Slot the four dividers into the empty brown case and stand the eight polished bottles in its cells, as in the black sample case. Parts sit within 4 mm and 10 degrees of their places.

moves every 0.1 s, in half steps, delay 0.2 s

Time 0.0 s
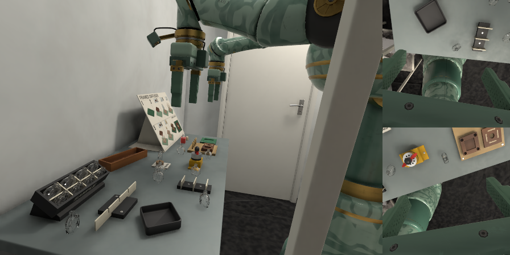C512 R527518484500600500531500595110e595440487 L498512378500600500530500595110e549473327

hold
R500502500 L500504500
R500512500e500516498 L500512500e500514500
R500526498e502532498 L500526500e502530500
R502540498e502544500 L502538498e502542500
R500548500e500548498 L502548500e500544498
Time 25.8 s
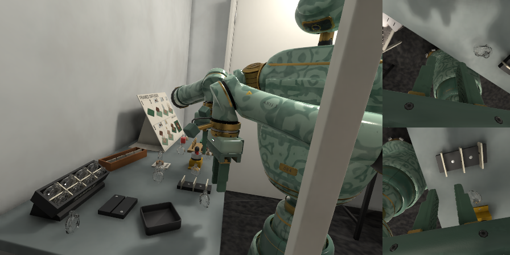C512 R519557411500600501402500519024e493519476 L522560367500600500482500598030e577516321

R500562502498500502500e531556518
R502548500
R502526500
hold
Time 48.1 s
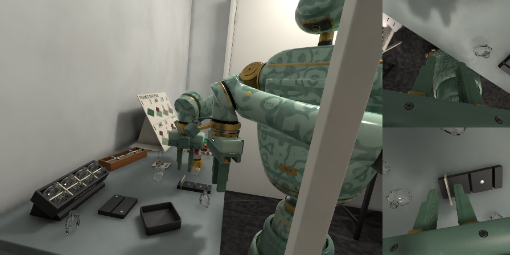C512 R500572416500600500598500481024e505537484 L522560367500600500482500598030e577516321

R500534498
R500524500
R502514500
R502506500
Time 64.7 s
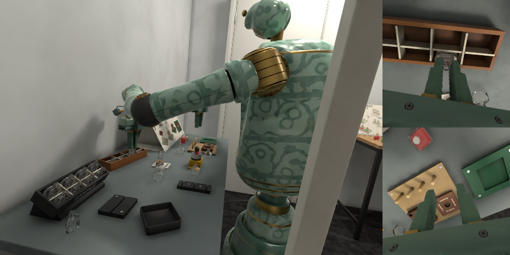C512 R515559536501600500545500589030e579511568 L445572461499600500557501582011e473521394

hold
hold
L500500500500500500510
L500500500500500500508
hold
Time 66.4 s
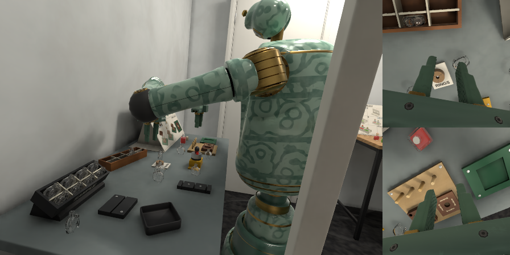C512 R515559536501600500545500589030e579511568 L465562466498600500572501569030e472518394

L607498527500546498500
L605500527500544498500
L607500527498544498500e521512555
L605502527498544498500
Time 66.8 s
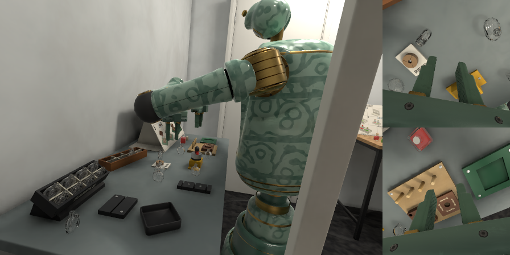C512 R515559536501600500545500589030e579511568 L490562473499600501592500539030e474519404

L609506528500542498500
L605508527500534498500
L595512525500526498500e537518558
L573516520500518500500e534524542
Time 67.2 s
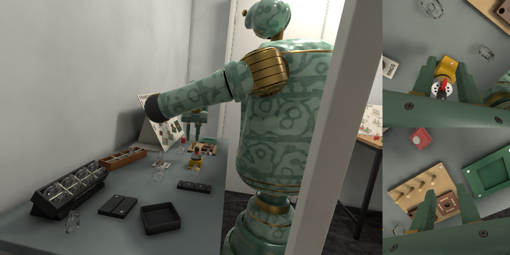C512 R515559536501600500545500589030e579511568 L510563478500600500599500513030e478521414

L551522513502510500500
L528518505
L512508501500502498500
hold
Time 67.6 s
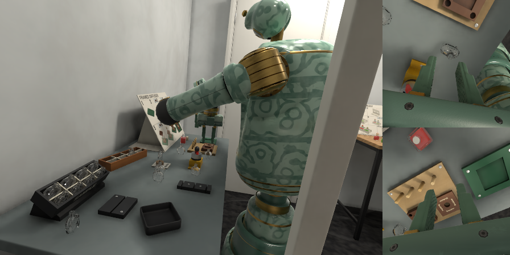C512 R515559536501600500545500589030e579511568 L526566483500600500600500498030e485525424

L500500500
hold
L498506500
L496518498500498500500
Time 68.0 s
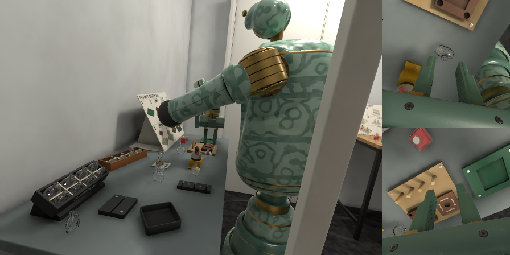C512 R515559536501600500545500589030e579511568 L527567483500600500600500497030e486526424

L496528498
L498530498
L500524500502500502494
L502518500
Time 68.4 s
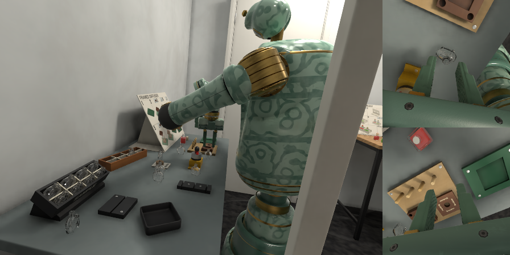C512 R515559536501600500545500589030e579511568 L526571483501600500600499498030e487529423

L500510500
hold
hold
hold
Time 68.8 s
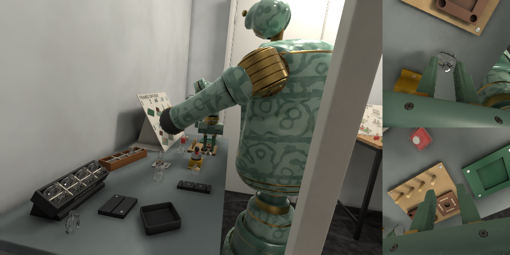C512 R515559536501600500545500589030e579511568 L526575483500600500600500498024e488532422

hold
hold
L502500498500500500476
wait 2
L500500500
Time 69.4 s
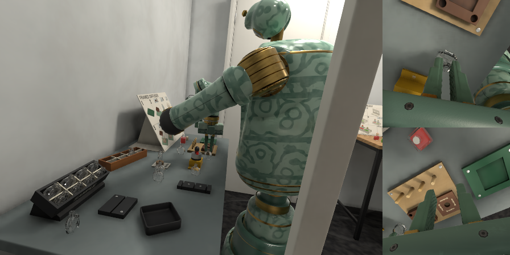C512 R515559536501600500545500589030e579511568 L526575483500600500600500498011e488532422

L500488500
L500468500e492480508
L492446500500498500500e482462509
L478430497500494500500e470444506
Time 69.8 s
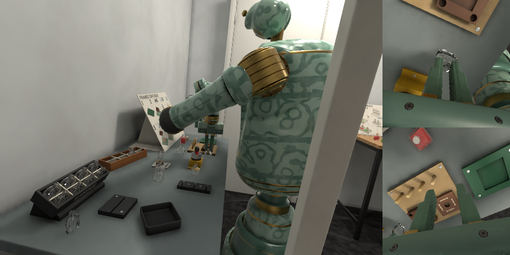C512 R515559536501600500545500589030e579511568 L526572483500600500600500498011e488530422

L454426494500484500500e460436494
L430430490498472500500
L413440488498460498500
L405454487500452500500
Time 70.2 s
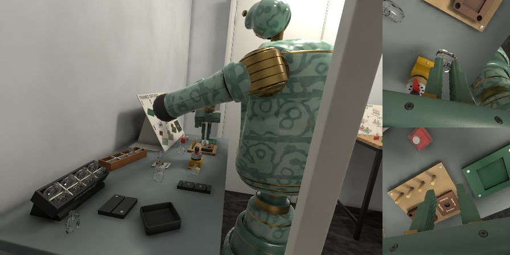C512 R515559536501600500545500589030e579511568 L520559482500600501600500506011e482521422

L403464487500446500500e468462454
L403474485498444500500e476472457
L403484485498444500500e480478459
L401490485500444502500e484482463
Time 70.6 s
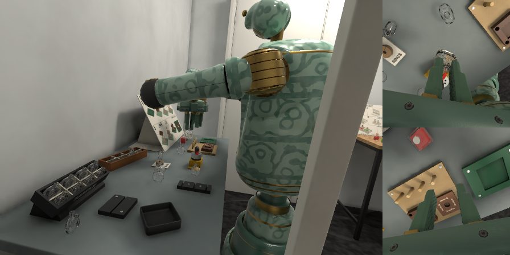C512 R515559536501600500545500589030e579511568 L500550479501600500591499541011e474510414

L403496485500444502500
L401500485500444502500
L401506485500446502500
L399514485500448502500
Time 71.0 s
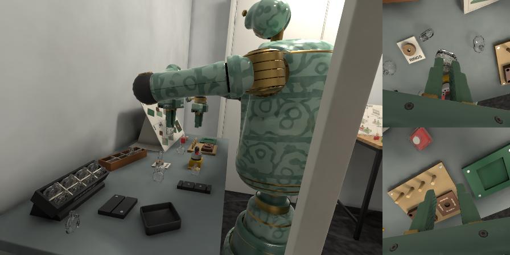C512 R515559536501600500545500589030e579511568 L479549476501600500567500574011e470506406

L403524485500454502500
L413536486500466502500e504524496
L432542491500478502500
L458542494500488502500
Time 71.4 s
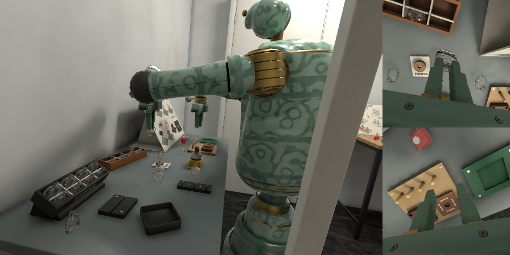C512 R515559536501600500545500589030e579511568 L458552473501600499537500593011e469505402

L480532497
L496516498
hold
hold
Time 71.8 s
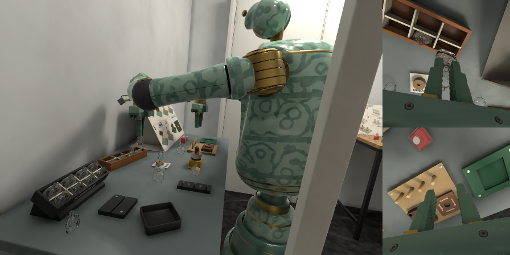C512 R515559536501600500545500589030e579511568 L450560472500600499529500596011e471511403

hold
L502510502502500502500
L502520502502500504500
L500528500502500504500
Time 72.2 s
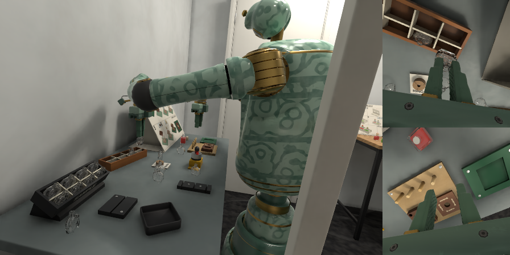C512 R515559536501600500545500589030e579511568 L450560472500600500530500596011e471511403

L500532500
L500534500
L502534500
L502530498
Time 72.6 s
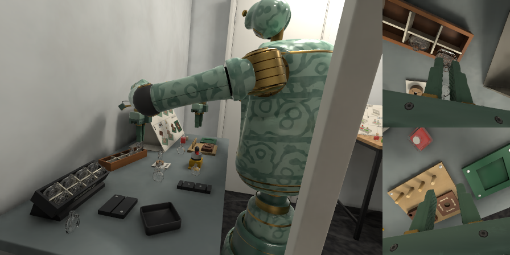C512 R515559536501600500545500589030e579511568 L450568472498600501529500596011e472515402

L502524498
L500516500
hold
L502502500
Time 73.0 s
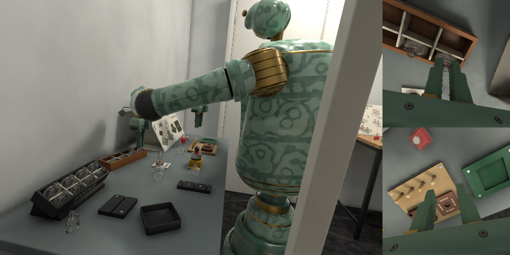C512 R515559536501600500545500589030e579511568 L450573472498600501529500596011e473518402

hold
hold
L500500498500500500510
L500500498500500500508
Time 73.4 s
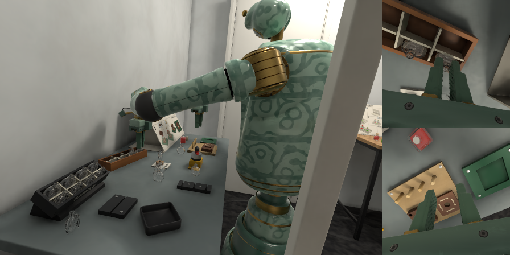C512 R515559536501600500545500589030e579511568 L450573472498600501529500596011e473518402

hold
L502500500
L502488500
L502470500
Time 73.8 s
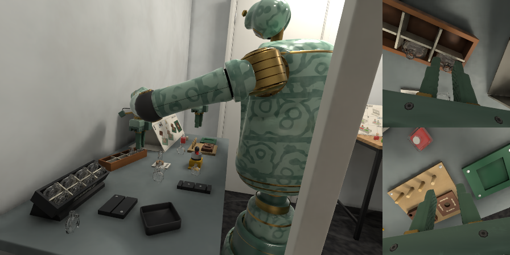C512 R515559536501600500545500589030e579511568 L450574472498600501529500596019e473519402

L506456498500502500500
L518452497500504498500
L542458492500510498500
L569470489498518498500
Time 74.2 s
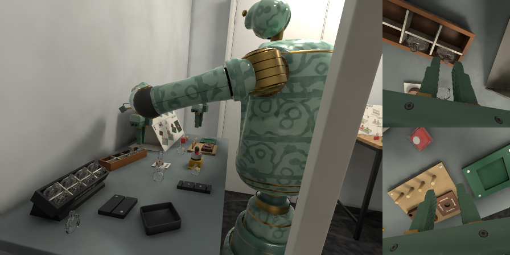C512 R515559536501600500545500589030e579511568 L451567472498600501530500595019e472516402

L583490486498522498511
L583504488498522496500e503514484
L567520489498518496500
L542530492498510498500
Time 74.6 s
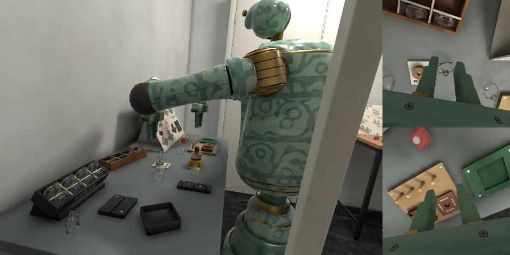C512 R515559536501600500545500589030e579511568 L465563470499600501542500591030e471513398

L522528495
hold
hold
hold
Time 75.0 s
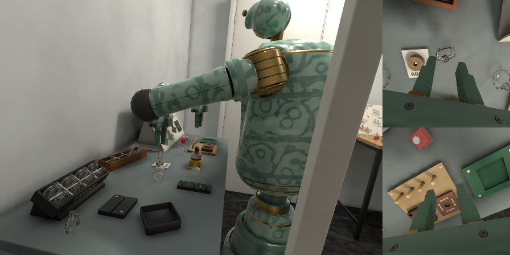C512 R515559536501600500545500589030e579511568 L473568469500600500548500588030e472518396

L502510498500502500500
L502520496
L502528496500502500500
L502526498500502500494
L502520500
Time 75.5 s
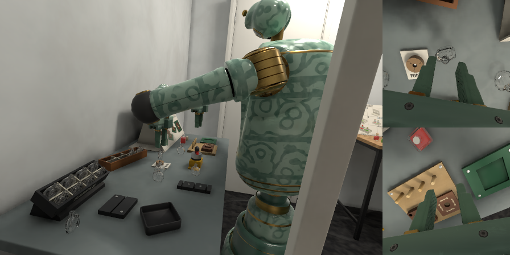C512 R515559536501600500545500589030e579511568 L473571468500600500549500587030e473520396

L500514500
L500506500
hold
hold
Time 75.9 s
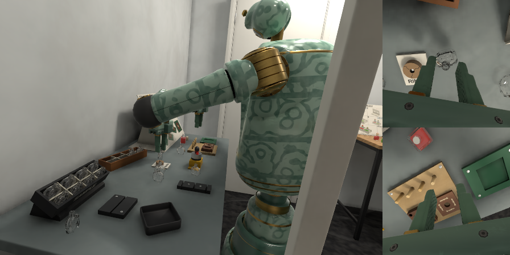C512 R515559536501600500545500589030e579511568 L473575468500600500549500587030e474522396

hold
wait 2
L500500498502500500476
hold
hold
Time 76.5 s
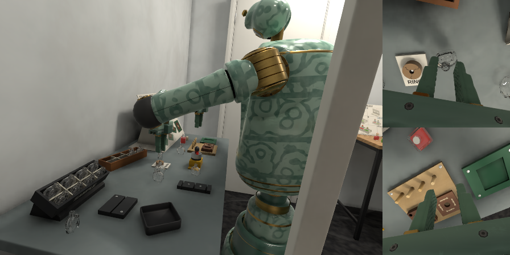C512 R515559536501600500545500589030e579511568 L473575468500600500549500587024e474522396

hold
L500488500
L500466500
L494444496500502500500
L481426489498506500500
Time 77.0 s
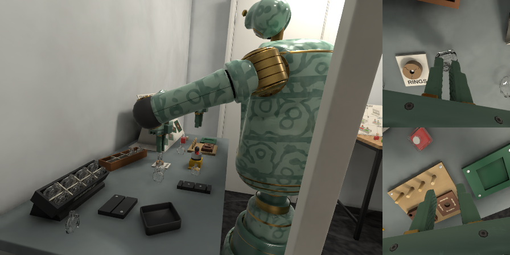C512 R515559536501600500545500589030e579511568 L473573468500600501549499587011e473520395

L457424476498514500500e483458483
L430434462500526500500
L412454451500536500500
L405472447500540500500
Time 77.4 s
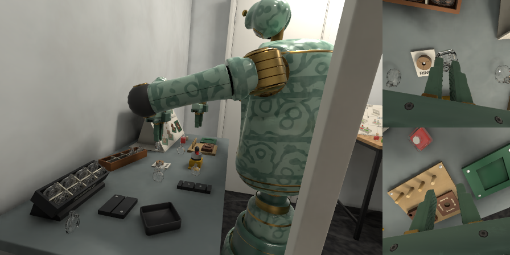C512 R515559536501600500545500589030e579511568 L468560466500600500554500584011e470513393

L407492447500538500500
L414510452500532502500
L430522462498524502500
L455532476498512502500
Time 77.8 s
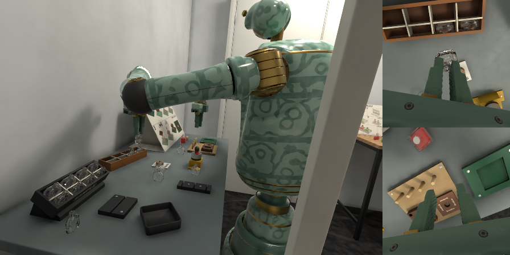C512 R515559536501600500545500589030e579511568 L450554456501600501574499567011e469511386

L479528489500504502500
L494516496
hold
hold
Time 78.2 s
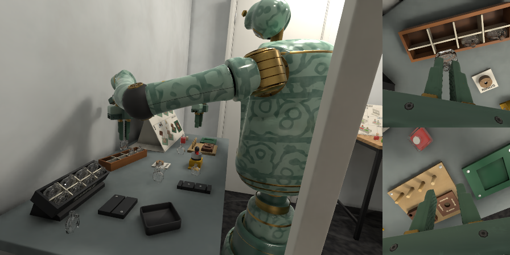C512 R515559536501600500545500589030e579511568 L439559450500600500581499558011e470514385

hold
L502510500
L502520502500502500500e508520504
L500530502
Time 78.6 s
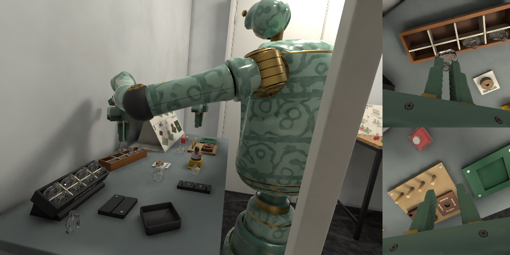C512 R515559536501600500545500589030e579511568 L439560450500600500581500558011e470515385

L500534502500500502500
L502534500
L502532498
L500530498
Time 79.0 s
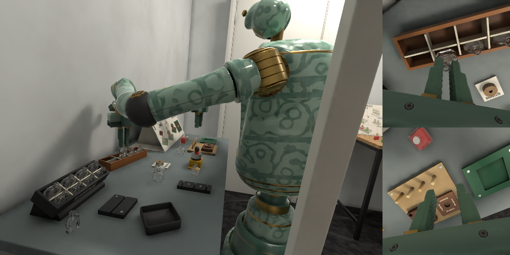C512 R515559536501600500545500589030e579511568 L439567450500600500582500558011e472519386

L500524500
L502516500
L502508500
hold
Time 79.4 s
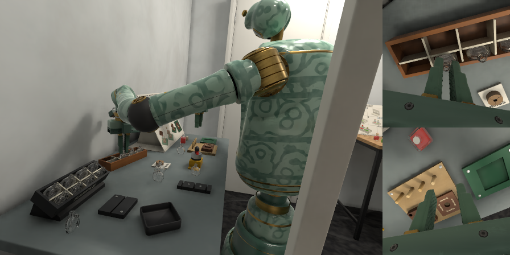C512 R515559536501600500545500589030e579511568 L439573450500600500582500558011e473522386

hold
L500500500500500500510
L500500500500500500508
hold
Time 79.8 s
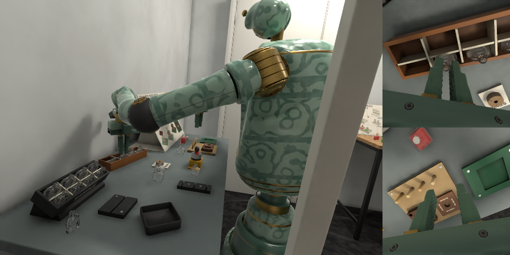C512 R515559536501600500545500589030e579511568 L439573450499600500582500558021e473523386

hold
L502488498
L502466500
L510454497500504500500
L527456489500510500500
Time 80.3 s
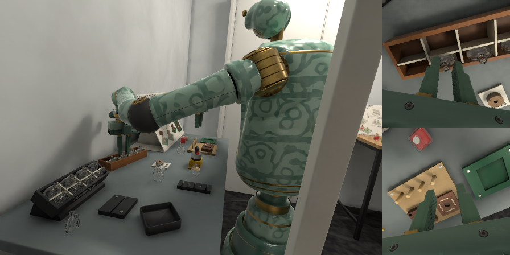C512 R515559536501600500545500589030e579511568 L439573450499600500582500558019e473523386

L545464478500524500500
L564474471500540498500
L578486468500554498511
L582492466498564498500
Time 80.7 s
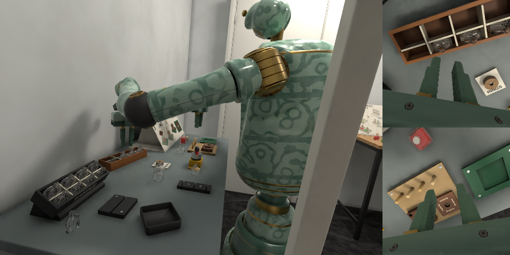C512 R515559536501600500545500589030e579511568 L445563447499600501588501547019e472519378

L582496466498568498500e514512457
L582502464498568498500e516518459
L580508466498562498500e516516463
L578512468498554498500e516516467
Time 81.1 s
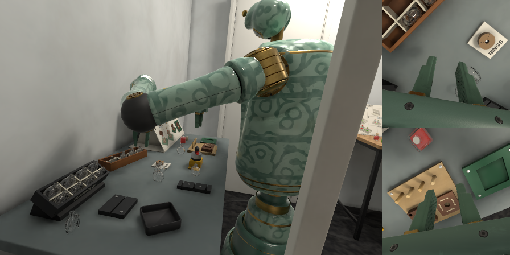C512 R515559536501600500545500589030e579511568 L460562441499600501600501510030e474520370

L565518473498540498500
L545528480498524498500
L527526489500512498500
hold
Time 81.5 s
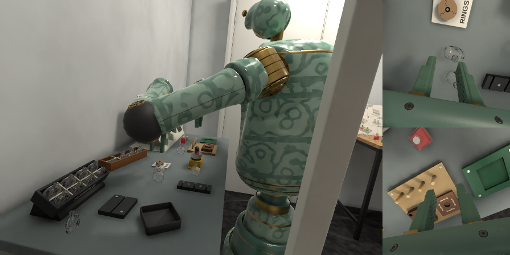C512 R515559536501600500545500589030e579511568 L475564435499600500596501472030e477523363

hold
L500500498
hold
L500506498
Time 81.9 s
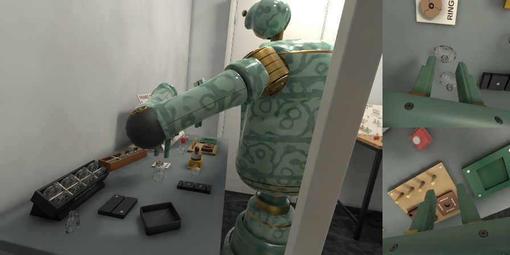C512 R515559536501600500545500589030e579511568 L478568434500600500594500467030e479526362

L498516496498498500500
L496526496
L498528496
L500524498500500500494
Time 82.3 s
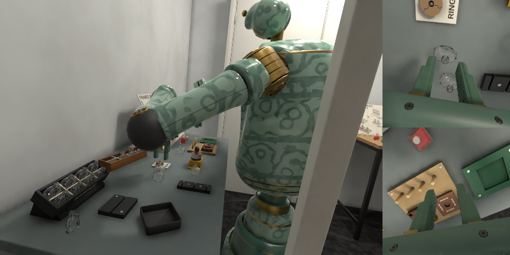C512 R515559536501600500545500589030e579511568 L478570433500600499595500468030e480526361

L500518500
L500510500
hold
hold
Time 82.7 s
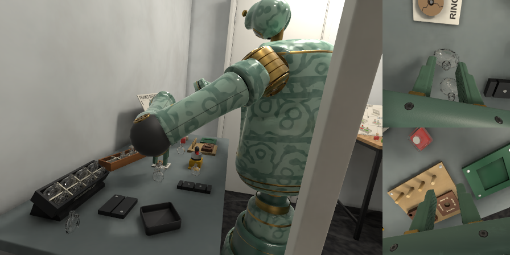C512 R515559536501600500545500589030e579511568 L478575433500600499595500468030e482530361

hold
hold
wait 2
L502500500500500500476
hold
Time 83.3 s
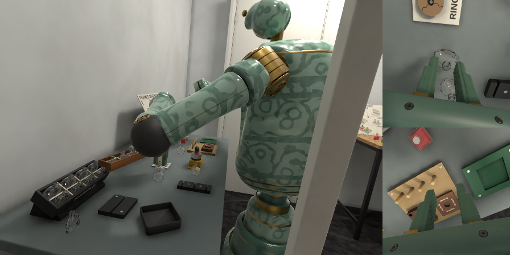C512 R515559536501600500545500589030e579511568 L477575433500600499595500468024e482530361

hold
hold
R501494488500498500500 L500488500
R500486468500494500500 L500468500
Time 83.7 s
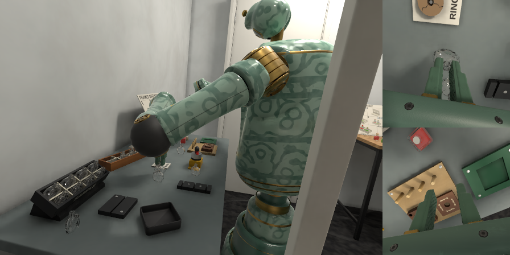C512 R515559536501600500545500589030e579511568 L478575433500600499595500468011e482530361

R497482442500488500500 L494450502500496500500
R496482416500478500500 L484440507500490500500
R495484398500466500500 L467438514500476500500e475460519
R496488390500456500500 L451444522500458500500e475462525
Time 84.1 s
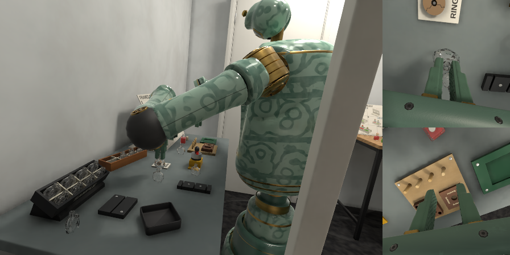C512 R515556525500600500537500593030e573509566 L476566433500600499596500471011e478523362

R496490386500450500500 L441456527500444500500
R494492386500446500500e418510450 L438468529500436500500
R494494388500444500500e421514440 L438476529500432502500
R496496390498444500500e425514434 L438482529502432502500
